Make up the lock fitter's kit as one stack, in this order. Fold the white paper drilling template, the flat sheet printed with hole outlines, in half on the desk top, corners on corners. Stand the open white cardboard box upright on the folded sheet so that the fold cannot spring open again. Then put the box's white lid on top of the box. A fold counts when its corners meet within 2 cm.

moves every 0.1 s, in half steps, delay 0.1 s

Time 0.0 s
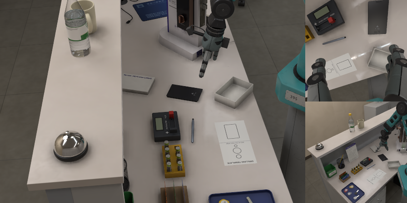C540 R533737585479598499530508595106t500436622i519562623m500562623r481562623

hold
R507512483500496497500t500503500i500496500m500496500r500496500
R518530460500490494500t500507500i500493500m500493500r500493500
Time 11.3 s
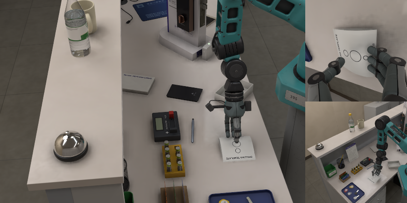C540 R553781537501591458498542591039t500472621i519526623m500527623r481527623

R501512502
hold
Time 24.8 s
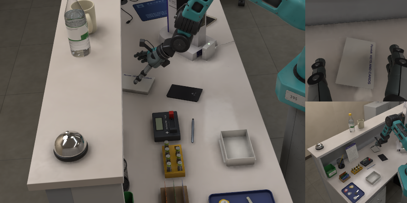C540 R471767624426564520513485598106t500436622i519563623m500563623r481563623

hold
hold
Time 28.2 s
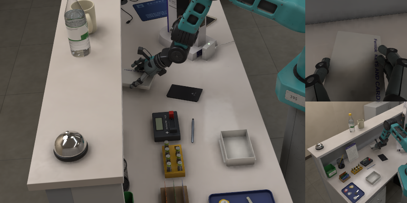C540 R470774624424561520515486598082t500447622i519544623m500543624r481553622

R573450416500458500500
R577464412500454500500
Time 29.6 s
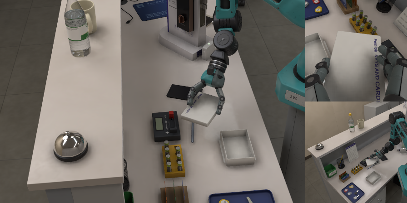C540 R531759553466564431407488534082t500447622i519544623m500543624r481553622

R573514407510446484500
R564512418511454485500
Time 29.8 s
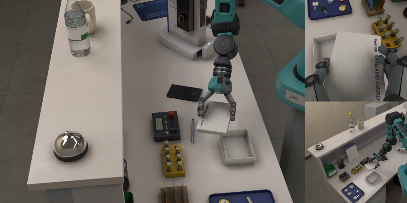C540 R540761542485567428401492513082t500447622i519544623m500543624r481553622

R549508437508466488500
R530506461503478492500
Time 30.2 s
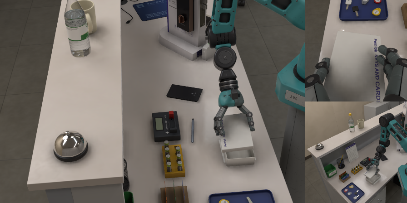C540 R552763528511572432401501485082t500447622i519544623m500543624r481553622

hold
hold
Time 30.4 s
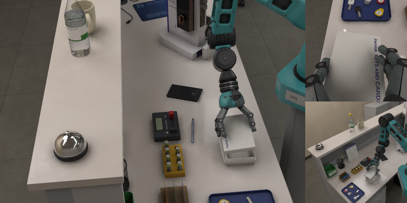C540 R552763528512572432401501484082t500447622i519544623m500543624r481553622

R503508500498498501500
R503516500
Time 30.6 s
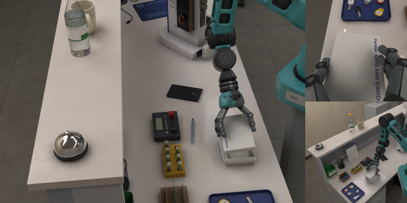C540 R552763528512572432401501484082t500447622i519544623m500543624r481553622

R503522500498498501500
R500524500
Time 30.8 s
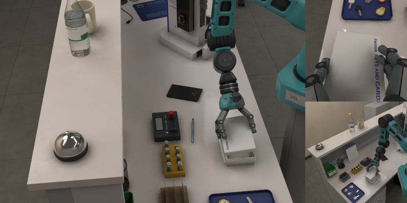C540 R552765528512572431401500483082t500447622i519544623m500543624r481553622

R500524500
R500522500
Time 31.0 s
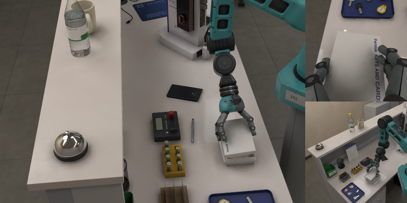C540 R552768528512572431401500483082t500447622i519544623m500543624r481553622

R500518500
R498514501
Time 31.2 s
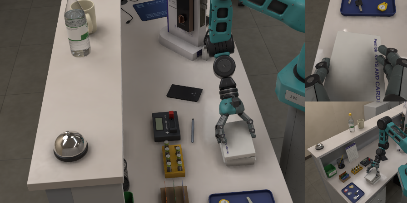C540 R553770528512572431401500483082t500447622i519544623m500543624r481553622

R500510506
R501504510
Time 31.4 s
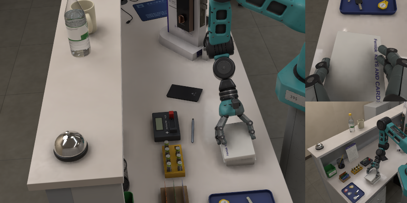C540 R552772528512572431401500483082t500447622i519544623m500543624r481553622

R499500511
R499500511r500488501
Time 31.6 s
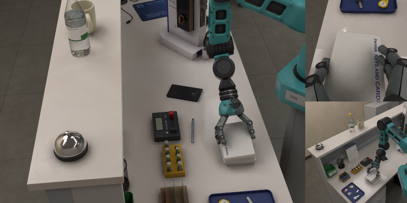C540 R553772529512572431401500483082t500447622i519544623m500543624r481553622

R499502508497500500500
R500506506492500499500
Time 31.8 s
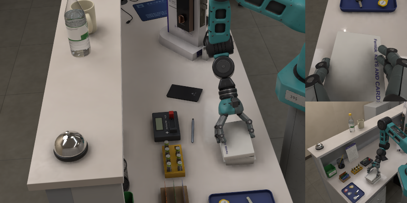C540 R552772530512571431401500483082t500446622i519544623m500543624r481553622

R500508506487500500500
R501506504486500499500
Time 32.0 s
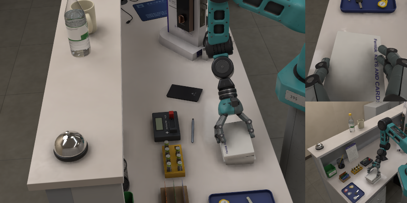C540 R552773531512569428401500483082t500446622i519544623m500543624r481552622

R501506502489500499500
R504506502492500499500
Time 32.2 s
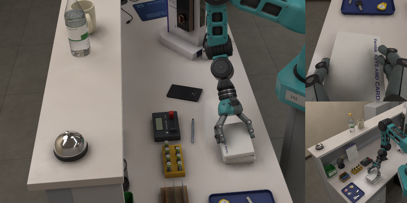C540 R552774531513565425401499483082t500446622i519544623m500543624r481552622

R508502501
R508500501
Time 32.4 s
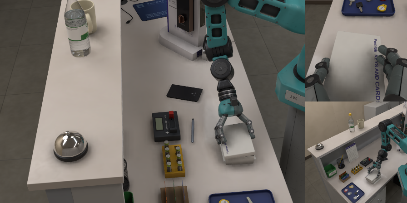C540 R553774531513563423401499483082t500446622i519544623m500543624r481552622

R510500499500500503500
R511502501501500504500
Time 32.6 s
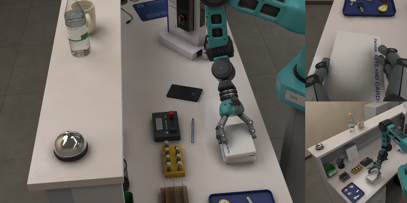C540 R554774531512563423402498483082t500446622i519544623m500543624r481552622

R507504502500500506500
R503504500499500508500
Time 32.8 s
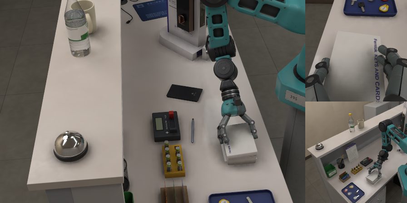C540 R555774532511563423402496483082t500446622i519544623m500543624r481552622

R503504500501500510500
R503504500501500510500
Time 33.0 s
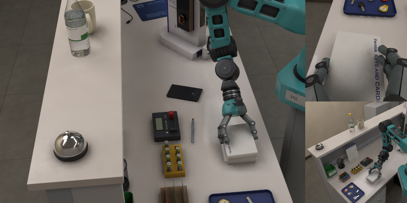C540 R555775532508563423402492483082t500446622i519544623m500543624r481552622

R502504499501500510500
R502504499499500508500
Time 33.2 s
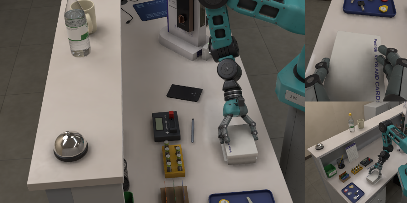C540 R556775532506564423402489483082t500446622i519544623m500543624r481552622

R500506500
R498508501
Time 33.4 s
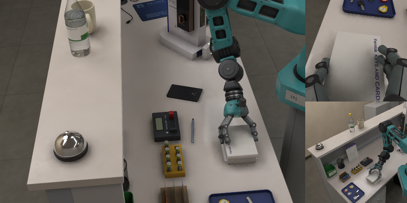C540 R556776531505564423402486483082t500446622i519544623m500543624r481552622

hold
hold
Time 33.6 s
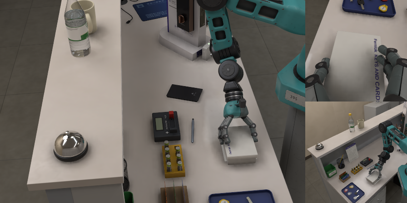C540 R556777532505563423402486483082t500446622i519544623m500543624r481552622

hold
Rt500503500r500495501
Rt500501500r500500501
Rt500499500i500501500m500501500r500501500
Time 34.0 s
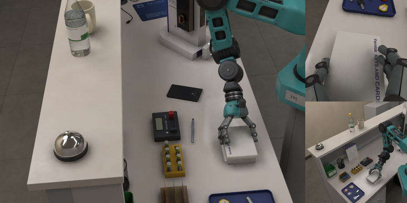C540 R556777532505564423402486483082t500446622i519544623m500543624r481553622

hold
Rt500499500i500502500m500502500r500500499
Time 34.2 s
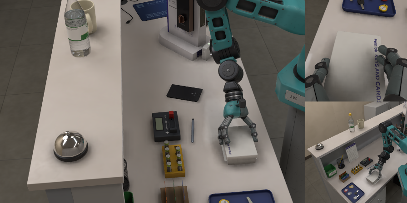C540 R556777532505564423402486483083t500445622i519544623m500544624r481555622

Rt500499500i500502500m500502500r500501500
Rt500495500i500506500m500506500r500504500
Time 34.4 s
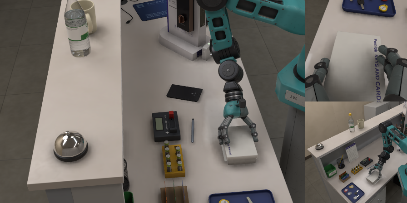C540 R556777532505564423402486483085t500444622i519545623m500544624r481555622

Rt500493500i500512500m500512500r500507501
Rt500492499m500515499r500507501
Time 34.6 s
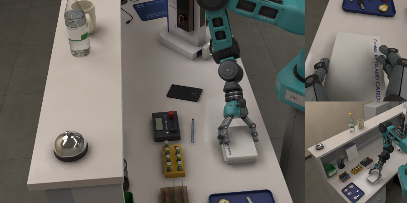C540 R556777532505564423402486483088t500443622i519547624m500546624r481556622

Rt500495500i500509500m500509500r500504501
Ri500507500m500508500
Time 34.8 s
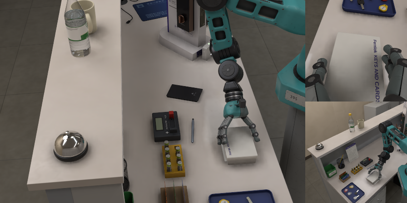C540 R556777532505564423402486483102t500438622i519555624m500555624r481562622

Ri500505500m500504500
R502484499
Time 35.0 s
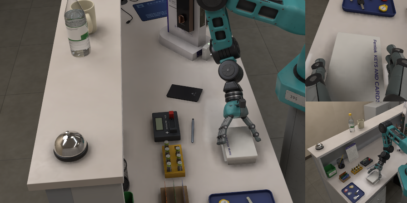C540 R556777532505564423402486483106t500435621i519561623m500562623r481563623

R502458499
R500430500
